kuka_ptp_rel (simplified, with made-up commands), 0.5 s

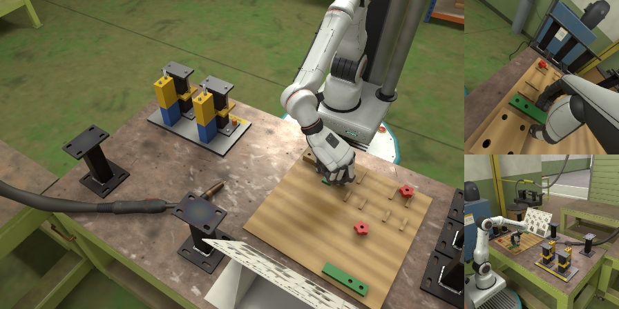R joints -1 10 109 20 75 -126, 527 142 31, 0 -1 -100, 7 100 -1, 44, tips 21 30 178, 34 95 179, 9 94 178, -14 57 94, -31 55 85. Torso joints 172. Base. Camera 1283 312 981, -53 -39 -76, -55 84 -5

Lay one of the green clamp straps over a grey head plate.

PTP_REL {A1 0.87, A2 1.22, A3 -1.56, A4 0.52, A5 -0.91, A6 2.01}
GRIP(9.7)
SET_thumb({thumb_x 1.8, thumb_y 21.2, thumb_z -6.6})
SET_index({index_x -1.8, index_y -10.5, index_z -3.6})
SET_middle({middle_x -1.0, middle_y -8.9, middle_z -3.8})
SET_ring({ring_x 0.0, ring_y -0.1, ring_z -4.6})
SET_little({little_x 0.7, little_y 0.9, little_z -3.4})
